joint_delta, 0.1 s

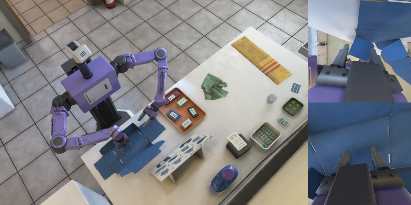R joints 96 35 73 110 -80 -83 103, 495 -78 28, 25 3 -97, -1 -100 -3, 60. L joints 90 71 67 116 -19 -44 95, 428 123 54, 3 -88 -47, 99 -3 11, 60. Torso joints 737. Base. Camera 1125 -176 1637, -42 26 -87, 64 77 -8

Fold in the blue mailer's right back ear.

R502670538550553571389500 L632463479507309449598500 T499 B500500500
